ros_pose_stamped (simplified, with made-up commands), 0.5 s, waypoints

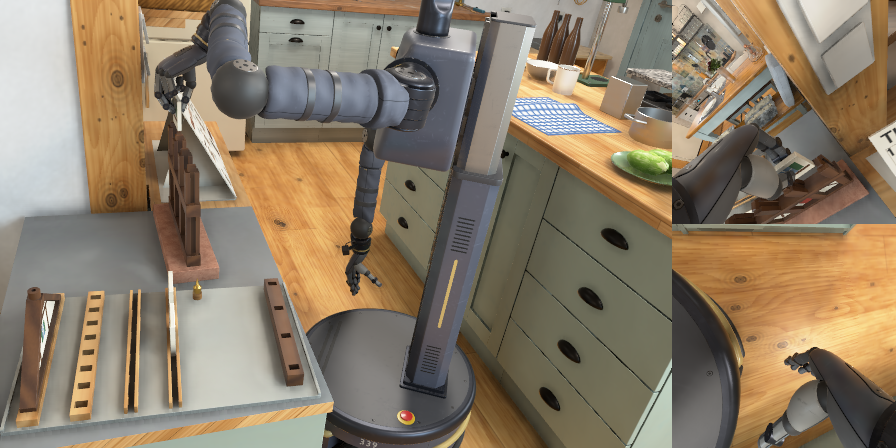R 121 -310 288, -65 17 -74, 69 -29 -67, 96, tips 15 -12 123, 21 106 124, 4 106 125, -13 107 122, -28 104 102. L 547 214 998, -1 2 -100, -84 -55 0, 4, tips 15 -36 124, 24 -55 125, 6 -54 125, -10 -43 56, -22 -41 51. Base. Camera -10 1325 1413, 14 -87 -48, -97 -22 12
right_pose: {position: {x: 0.1213, y: -0.3096, z: 0.2879}, orientation: {x: -0.768, y: -0.530, z: 0.236, w: 0.270}}
right_gripper: {position: 0.0960}
right_thumb: {thumb_x: 0.0149, thumb_y: -0.0120, thumb_z: 0.1231}
right_index: {index_x: 0.0211, index_y: 0.1057, index_z: 0.1242}
right_middle: {middle_x: 0.0040, middle_y: 0.1063, middle_z: 0.1253}
right_ring: {ring_x: -0.0125, ring_y: 0.1067, ring_z: 0.1216}
right_little: {little_x: -0.0282, little_y: 0.1044, little_z: 0.1022}
left_pose: {position: {x: 0.5466, y: 0.2140, z: 0.9976}, orientation: {x: -0.879, y: 0.476, z: 0.010, w: 0.006}}
left_gripper: {position: 0.0036}
left_thumb: {thumb_x: 0.0151, thumb_y: -0.0360, thumb_z: 0.1240}
left_index: {index_x: 0.0238, index_y: -0.0549, index_z: 0.1253}
left_middle: {middle_x: 0.0064, middle_y: -0.0543, middle_z: 0.1254}
left_ring: {ring_x: -0.0101, ring_y: -0.0434, ring_z: 0.0559}
left_little: {little_x: -0.0218, little_y: -0.0414, little_z: 0.0513}
base: {forward: 0.0000, left: 0.0000, turn_left: 0.000}

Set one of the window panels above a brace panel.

right_pose: {position: {x: 0.1212, y: -0.3094, z: 0.2882}, orientation: {x: -0.768, y: -0.531, z: 0.236, w: 0.270}}
left_pose: {position: {x: 0.5463, y: 0.2145, z: 0.9859}, orientation: {x: -0.880, y: 0.476, z: 0.009, w: 0.005}}
left_gripper: {position: 0.0000}
left_thumb: {thumb_x: 0.0153, thumb_y: -0.0469, thumb_z: 0.1203}
left_index: {index_x: 0.0225, index_y: -0.0504, index_z: 0.1238}
left_middle: {middle_x: 0.0058, middle_y: -0.0471, middle_z: 0.1218}
left_ring: {ring_x: -0.0103, ring_y: -0.0437, ring_z: 0.0556}
left_little: {little_x: -0.0211, little_y: -0.0405, little_z: 0.0521}
